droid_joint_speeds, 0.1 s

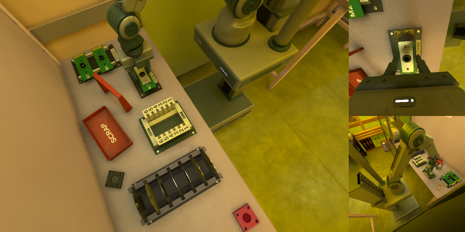R joints 10 25 13 120 -10 36 -81, 486 3 905, 0 -1 -100, -100 -1 0, 50. Torso joints 507. Base. Camera 546 428 1440, -15 -35 -93, -88 47 -4

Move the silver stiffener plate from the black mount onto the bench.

[0.04, 0.04, 0.02, 0.00, 0.04, -0.04, -0.05, 0.55, 0.000, 0.000, 0.000, 0.00]
